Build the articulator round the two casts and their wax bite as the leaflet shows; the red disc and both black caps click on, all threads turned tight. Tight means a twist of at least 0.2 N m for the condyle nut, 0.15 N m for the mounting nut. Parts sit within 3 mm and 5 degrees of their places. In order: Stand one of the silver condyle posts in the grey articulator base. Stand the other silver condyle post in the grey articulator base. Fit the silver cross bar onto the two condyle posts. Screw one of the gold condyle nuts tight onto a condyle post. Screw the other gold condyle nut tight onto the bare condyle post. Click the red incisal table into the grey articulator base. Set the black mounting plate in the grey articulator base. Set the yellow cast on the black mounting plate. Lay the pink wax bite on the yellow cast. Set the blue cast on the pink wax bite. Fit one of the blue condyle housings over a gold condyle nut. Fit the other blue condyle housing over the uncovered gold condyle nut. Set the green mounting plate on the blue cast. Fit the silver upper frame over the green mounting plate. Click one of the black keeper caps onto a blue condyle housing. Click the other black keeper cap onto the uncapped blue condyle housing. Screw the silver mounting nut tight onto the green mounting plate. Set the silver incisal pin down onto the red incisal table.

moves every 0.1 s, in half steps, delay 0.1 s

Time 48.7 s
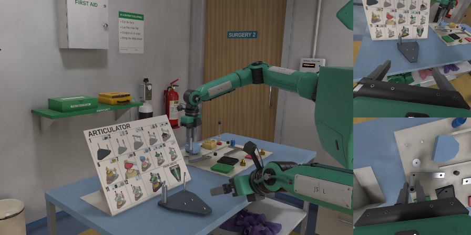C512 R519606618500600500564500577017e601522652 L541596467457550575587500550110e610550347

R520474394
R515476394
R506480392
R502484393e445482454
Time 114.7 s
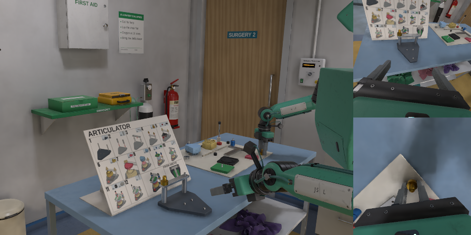C512 R616631658500600500537500407026e704547650 L541596467457550575587500550110e610551347

R493446487500494500500
R474446464500482500500e489496508
R455462444500472500500e465496523
R443474435500466500500e444492532
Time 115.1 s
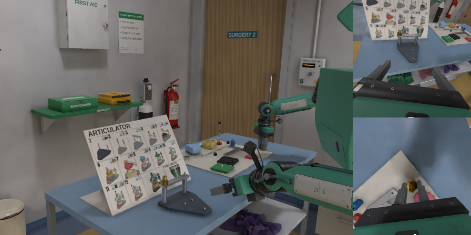C512 R614623655500600500543500410026e704546650 L541596467457550575587500550110e610551347

R443484430500464500500e434490535
R443486430500464500500e425484536
R444486429498466501500e423486533
R443486428498466501500
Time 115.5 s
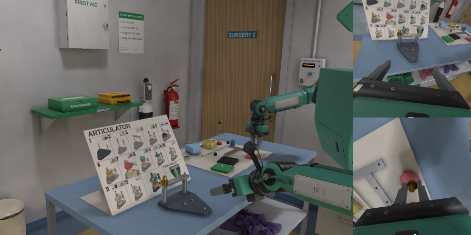C512 R601619640501600501565500424026e689544658 L541597467457550575587500550110e610551347

R443486430501464502500
R443488430500464500500
R443488428498464501500
R444486429498466501500
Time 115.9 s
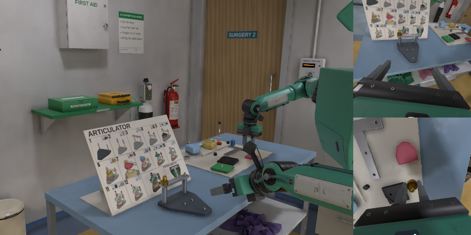C512 R590617626500600501581500442026e668539664 L541597467457550575587500550110e610551347

R444486429500466500500
R443486430500464500500
R443486430500464500500
R444486429498466501500e388468482
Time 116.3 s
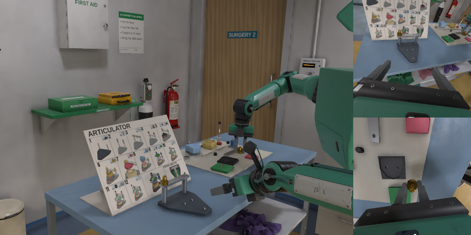C512 R575614609500600501595500469026e644533665 L541596467457550575587500550110e610551347

R444486429498466501500e392468476
R443484430500464500500
R444486429500464500500
R443486430500464500500
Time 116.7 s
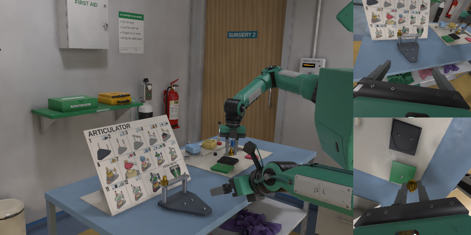C512 R562612594501600500600499496026e619527660 L541597467457550575587500550110e610551347

R446488431500466500500
R446486431498466501500e415482450
R446486431500464503500
R444486432500464503500
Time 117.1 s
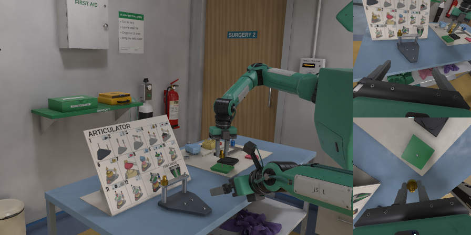C512 R549610578501600500597499523026e599523650 L541597466457550575587500550110e610551347

R444486429500464500500
R444486432500466500500
R444486432500466500500e435496436
R446486431498464501500e438492431
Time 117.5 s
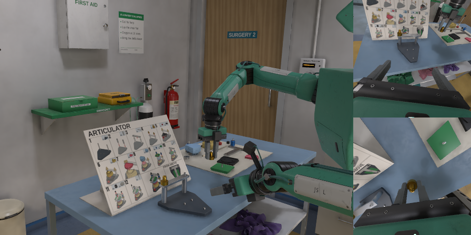C512 R536607563501600501587499548026e582522637 L541597466457550575587500550110e610551347

R446488431498464501500
R444488432500466500500
R445486434500466500500
R445486434498466501500
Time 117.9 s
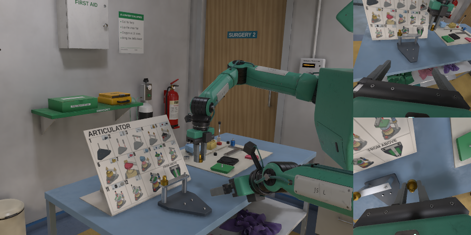C512 R523605547501600501571499570026e570521622 L541597466457550575587500550110e610551347

R450490437500468503500
R463502452501474502500
R475512469500482500500
R488510487498492501500
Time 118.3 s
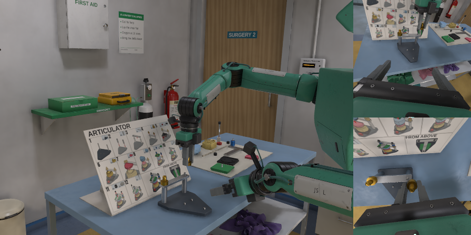C512 R512603534501600501552499585026e561523608 L541597466457550575587500550110e610551347

hold
hold
hold
hold
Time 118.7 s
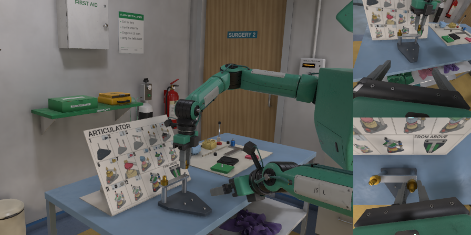C512 R510605532500600501549499587026e560524606 L541596466457550575587500550110e610551347

hold
R502498503
R503498505
hold
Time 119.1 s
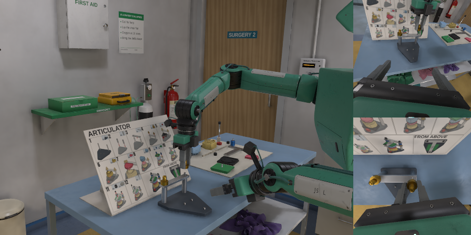C512 R510605532500600501549499587026e560524606 L541597466457550575587500550110e610551347

hold
hold
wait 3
R503510500
R503520500
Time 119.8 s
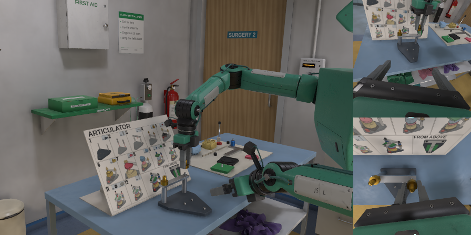C512 R511605532500600501549499587026e560524606 L541597466457550575587500550110e610551347

R503522500
R501518502
R501516502
R503514500
